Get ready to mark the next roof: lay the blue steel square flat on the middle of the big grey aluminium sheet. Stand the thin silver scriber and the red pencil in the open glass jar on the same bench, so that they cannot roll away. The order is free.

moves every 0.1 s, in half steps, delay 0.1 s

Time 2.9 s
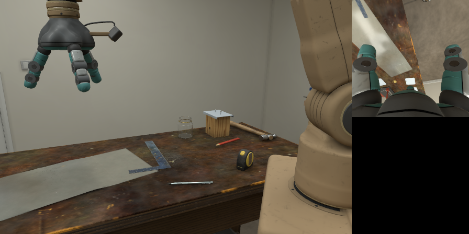C514 R443510385500600500460500408133t500420620i570540620m430540620e550439372

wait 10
R500504500
R500516500e500516500
R500532500e500534500
R500544500e500544500
R500550500e500542500
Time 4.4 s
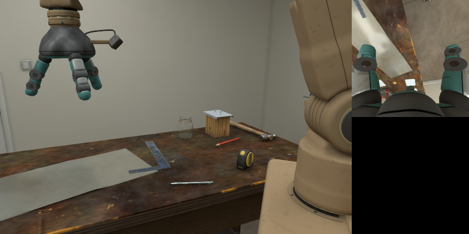C514 R443516385500600500460500408133t500420620i570540620m430540620e550442372

R502546501e500540500
R502542501e500540500
R501538498e500540500
R501538498e500540500
R500538500e500540500
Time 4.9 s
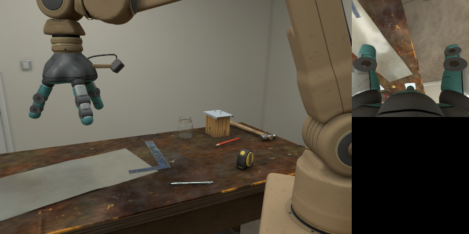C514 R443528385500600500460500408133t500420620i570540620m430540620e550453372

R502538501e500540500
R500532500e503540499
R500518500e503532499
hold
hold
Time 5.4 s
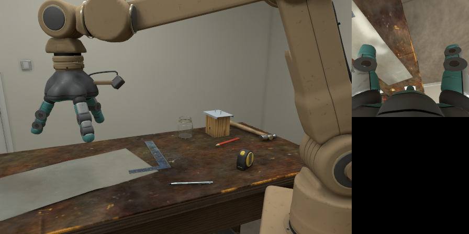C514 R443536385500600500460500408133t500420620i570540620m430540620e550464372

hold
hold
R501500503
R506504518500498500500t500504500i497498500m503498500
R512508535500494500500t500507500i494496500m506496500
R519512554500492500500t500510500i492495500m508495500
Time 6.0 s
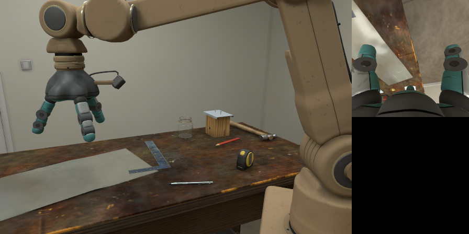C514 R444536387500600500461500408133t500421620i569540620m431540620e550464373

R522518567502492501500t500510499i491495499m509495499
R524522576502490501500t500511499i491495499m509495499
R527522579502488501500t500511500i491495500m509495500
R527524579502488501500t500511500i491495500m509495500
R527526579502490501500t500511500i490494500m510494500
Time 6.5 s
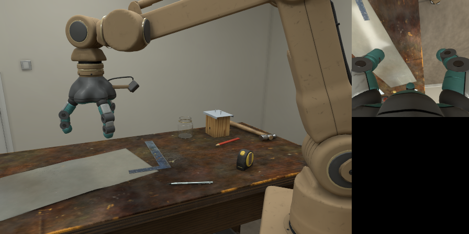C514 R450541405499600500469500405106t500437619i555532620m445532620e552463376

R527528579500490500500t500511500i490494500m510494500
R526526581500488500500t500511499i490494500m510494500
R527526579503488499500t500512496i490494497m510494497
R525528578503488499500t500511494i490494494m510494494
R525528578503488499500t500505500i493496499m507496499
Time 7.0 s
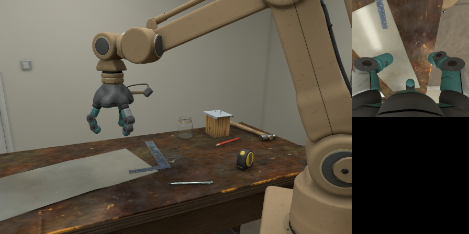C514 R457548426499600501480500402074t500454618i541524619m459524619e552464382

R525528578503488499500t500501499i499500499m501500499
R525530578502488501500t500501498i498499498m502499498
R525530578502488501500t500504498i495497498m505497498
R527530579503488499500t500510496i487493494m513493494
R525530578503486499500t500500499i500500498m500500498
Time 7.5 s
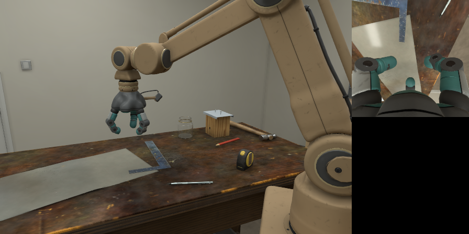C514 R464556448498600501491501400058t500460615i534520615m466520615e549467390

R525532578503486499500t500502498i498499498m502499498
R526534577503486499500t500496501i505503501m495503501
R524534576503486499500
R524534576503486499500t500497501
R524538576503484499500
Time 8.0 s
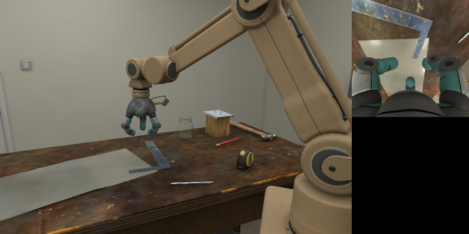C514 R470565469498600503505503400054t500462614i532519613m468519613e545472401

R525538574503484499500
R525540574503484499500
R523542570501484498500
R520544564501484498500
R517544553503484499500
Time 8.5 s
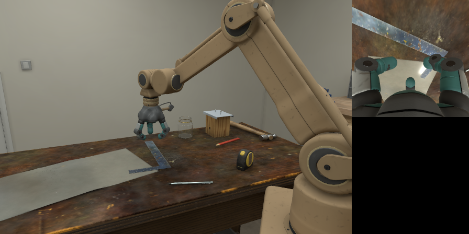C514 R477576489498600504520504402057t500461614i534519614m466519614e542480413

R513538536503488499500
R508528521502492501500
R503514511500494500500
R502504504
hold
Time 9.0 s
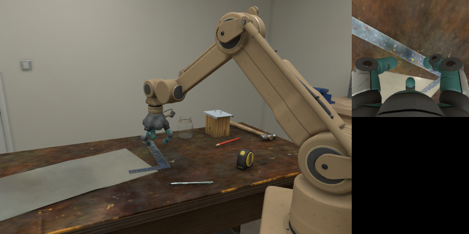C514 R480585498498600505530505405057t500461614i534519614m466519614e541486420

hold
hold
hold
R500520500
R500542500
R499548502
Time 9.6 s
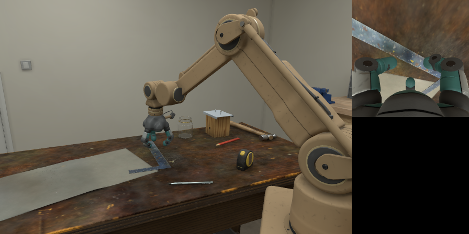C514 R480588498498600505530505405057t500461614i534519614m466519614e540487420

R500542500
R503532499
R502520501t500502499i499500499m501500499
R500510500t500505496i496498496m504498496
Rt500508496i493496496m507496496
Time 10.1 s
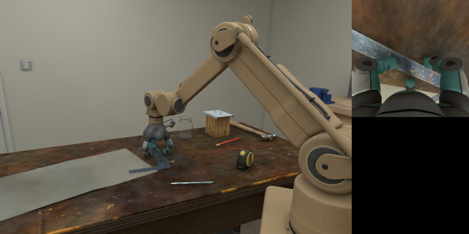C514 R480597498498600505530505405056t500462613i533519613m467519613e538491423

R500508500t500510497i491495497m509495497
Rt500509499i492496499m508496499
Rt500502498i497498497m503498497
R500506500t500502497i493496494m507496494
Rt500504496i489494491m511494491
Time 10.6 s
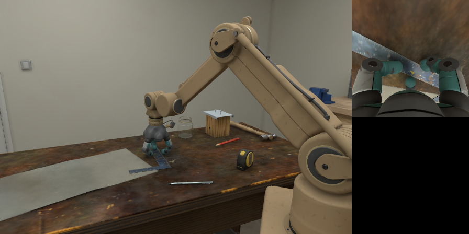C514 R480597498498600504530505405042t500472608i528516610m471517610e538492424

Rt500504497
R500506500
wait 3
R500500500
R500494500
R500484500
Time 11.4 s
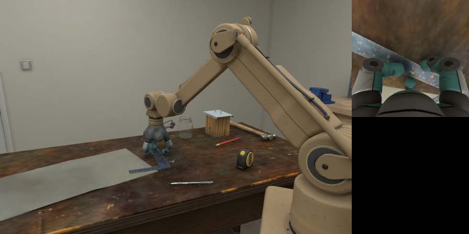C514 R480597498498600504530504405040t500476605i528516610m471517610e538492424

R501474498
R501462498
R501452498
R500446500
R500446500
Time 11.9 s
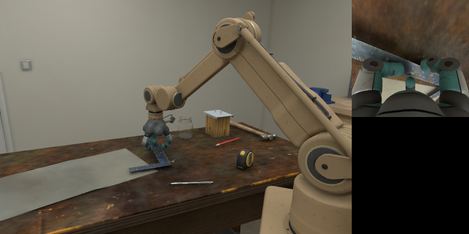C514 R480590498499600505530505405040t500476605i528516610m471517610e539488421

R500466500
R501488498
hold
hold
R485490486500508500500
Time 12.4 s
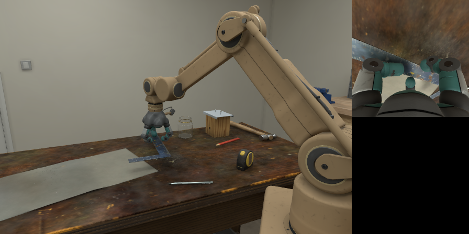C514 R480583498499600505530505405040t500476605i528516610m471517610e541485419

R469482470500518500500
R452480452500526500500
R437480441500530500500
R427482435500534500500
R425486431500538500500
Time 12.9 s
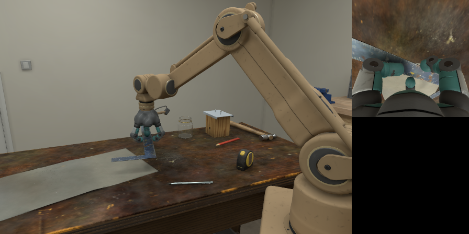C514 R470579489500600505513505401040t500476605i528516610m471517610e538484414

R424490428499538502500
R424492428499538502500
R424496428500538500500
R424498428500536500500
R424500428499536502500
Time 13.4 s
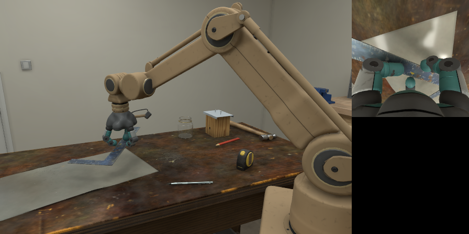C514 R450577470502600506477506403039t500476605i528516610m471517610e529485407

R426504429499538502500
R425506431499538502500
R423508430499538502500
R426512429499538502500
R428518430500538500500
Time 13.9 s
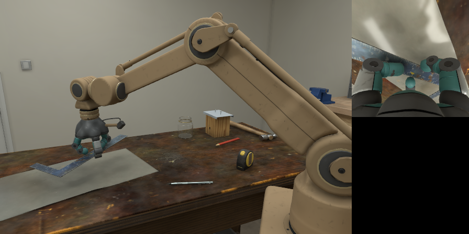C514 R429579451503600505445506417039t500476605i528516610m471517611e518492401

R428524433500536500500
R432532438499534502500
R449538453499530502500
R466540468499522502500
R484538483499512502500
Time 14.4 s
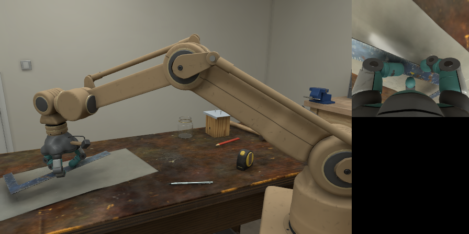C514 R410587434505600504421506439039t500476605i528516610m471517611e506506396

R497536493
R502532501
R502526501t500499501i490494493
R500512500t500497503i493496496m508495495
Rt500491505i499499500m502499499
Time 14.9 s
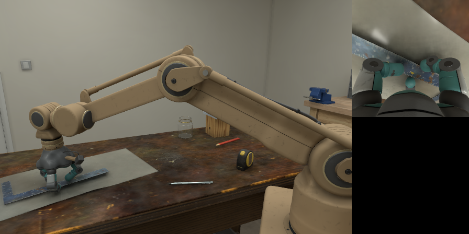C514 R408596432504600503418505443040t500476605i528516610m471517610e503511396

Rt500488506i504502502m497502501
Ri504503502m496502502
Ri505503502
Ri504503502m498501501
Rt500498501
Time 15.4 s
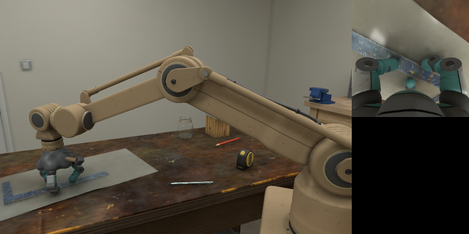C514 R408596432504600503418505443051t500464611i531518611m468518612e503511396

Rt500498501i503502501
Rt500498501i503502501
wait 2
Rt500499501i502501501
R507492500
R521474501
R544458501500502500500t500504497i496498497m503498497
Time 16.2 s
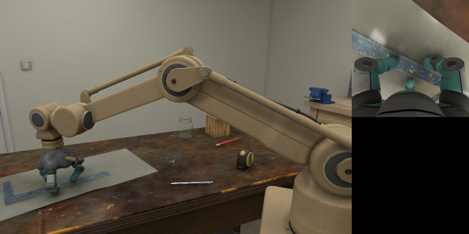C514 R409596432504600503418505443056t500462613i534520612m468519612e504511396

R570452500500506500500t500508497i492495497m506497498
R589456500500506500500t500511497i489494497m509495498
R600462500499506502500t500511499i489494499m509495499
R607470502499508502500t500503498i496498498m504498498
R607474502500510500500t500501500i499499500m501499500
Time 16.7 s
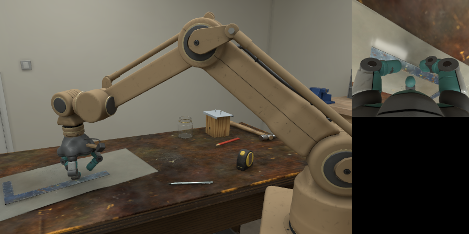C514 R428585432503600503416504446037t500472610i525515610m475515610e517490394

R607478502498510499500t500503500i498499500m503498500
R607482502498510499500t500502500i497498499m502499499
R607484502500510500500t500505496i493496495m507496495
R608486500500512500500t500501500i498499500m502499500
R609488501497514501500t500502499i498499499m502499499
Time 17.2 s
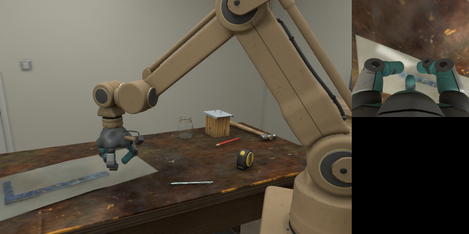C514 R456580432502600502411503454028t500476608i521512608m479512608e537473391

R608490503497514501500t500499502i501501502m499501502
R608494503500514500500
R607496502500516500500
R607498502500518500500
R608500503500518500500
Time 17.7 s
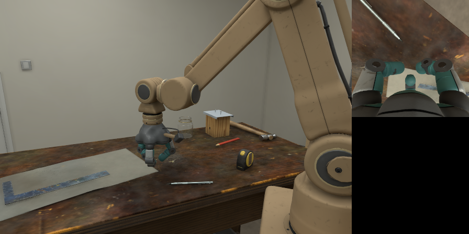C514 R486578432501600501406501467026t500476609i520512609m480512609e555464386

R609504501500520500500
R608508500500522500500
R602514501498522499500
R597520502498522499500
R581526502500520500500
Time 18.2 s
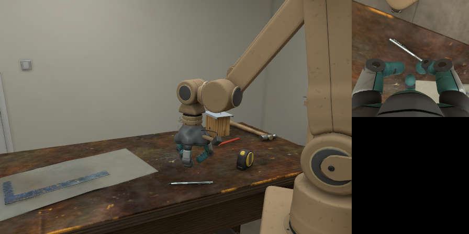C514 R514579432500600500401500485026t500476609i520512609m480512609e570459379

R557528502501514498500
R531522503501508498500
R511512502
R503502499
hold
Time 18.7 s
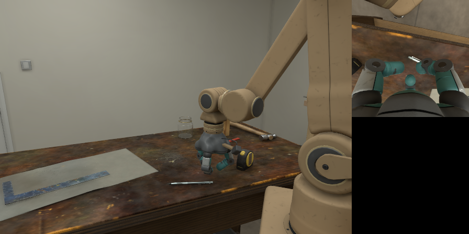C514 R528585433499600500400499496026t500476609i520512609m480512609e572459379

hold
R496522502500498500500
R493542503500496500500
R491548504498496499500
R495542501
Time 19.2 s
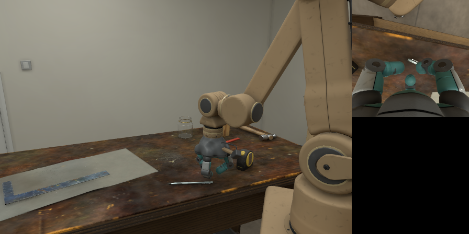C514 R527590433500600501400500495026t500476609i520512609m480512609e568461384

R500532500500498500500
R500520500t500502500i499499500m501499500
R500512500t500505500i495497503m505497503
hold
R500502500t500504501i494497502m506497502
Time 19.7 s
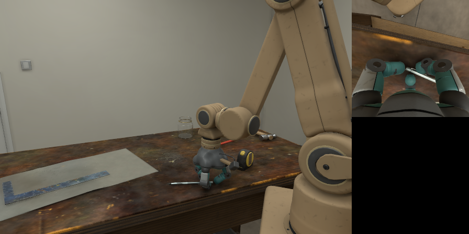C514 R526598433500600500400500493023t500478609i519511610m481511610e561464393

Rt500505500i495497500m505497500
R502506501t500505500i496498500
Rt500505500m503498500
Rt500500499i501501501m499501501
Rt500501498i498499498m502499498
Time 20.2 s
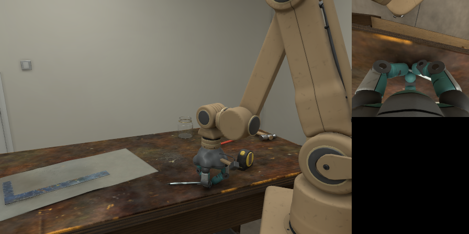C514 R526597433500600500400500493009t500485610i513507611m487507611e561464393

Rt500503497i495497496m504498496
R500506500t500504496i494497495m506497495
Rt500503497
Rt500503498
R501498503t500502499
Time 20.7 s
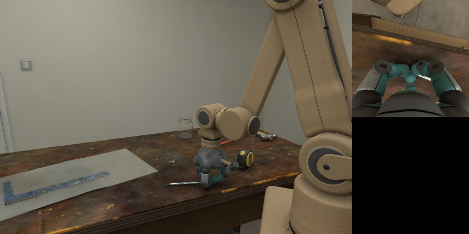C514 R526598433500600500400500493007t500487607i512507610m488507610e561464393

R501492503
R502484501i494497495
R501474498
R501464498t500500501i496498497m503499498
R500454500m504499498
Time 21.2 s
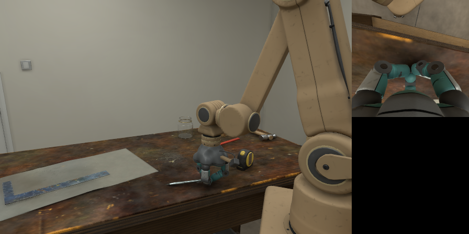C514 R526594433500600500400500493006t500487607i512507611m488507610e564463389

R500448500i496498496m504499497
R500450500t500501499i495498495m505498496
R500468500i494497495m505498496
Rt500502498i493497493m506498495
Rt500501499i493497493m506498495
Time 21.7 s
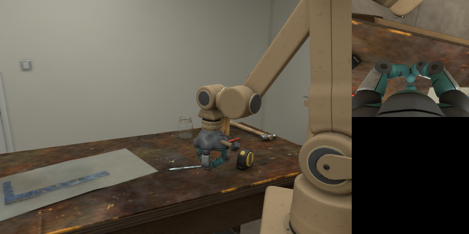C514 R527583433500600500400500493006t500487608i512507611m488507610e573459378

R500500500i493497493m506498495
R502496501i493497493m506498495
R501480514501500498500i493497493m506498495
R500460531505500496500i493497493m506498495
R502446555509498489500i493497493m506498495
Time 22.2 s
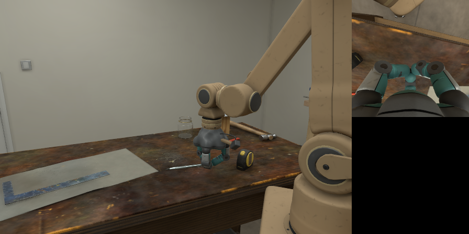C514 R526581435501600500400501493006t500487607i512507611m488507610e574459377

R504442575512494484500i493497493m506498495
R503444588513492482500i493497493m506498495
R502444593515492479500i493497493m506498495
R503446595516490477500i493497493m506498495
R502450597517488475500t500500501i492497493m507498495
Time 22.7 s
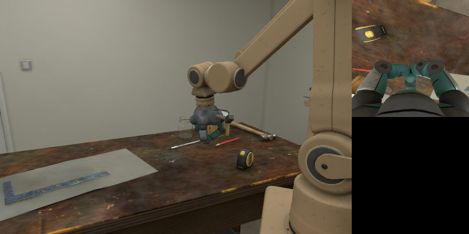C514 R527566454514598510402515489006t500487607i512507611m488507610e574459377

R503454600517486473500i492497493m507498495
R502454602517486473500i492497493m507498495
R502456602516488470500t500501499i492497492m506498494
R502458602516488470500i492497492m506499495
R501460603515486467500i492497492m506499495
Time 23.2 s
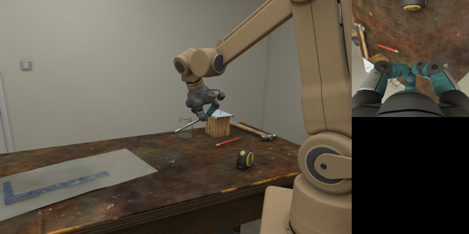C514 R528553481535590526410541482006t500487608i512507611m488507611e567462388

R502460604514488466500i492497492m507499495
R501462603514488466500i492497492m507499495
R501464603512490468500i492497492m507499495
R501466603511492467500i492497492m507499495
R501468606511492467500i492497491m507499494
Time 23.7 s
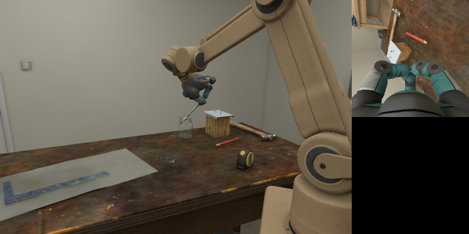C514 R529542508556573540429567479006t500487608i512507611m488507610e557469403

R498472607509492466500t500500501i492497491m507499494
R498474607508494467500i492497492m507499495
R497476608507496469500i492497492m506499495
R497480608506498471500i492497492m507499495
R494490606507498474500t500501499i492497492m507499495
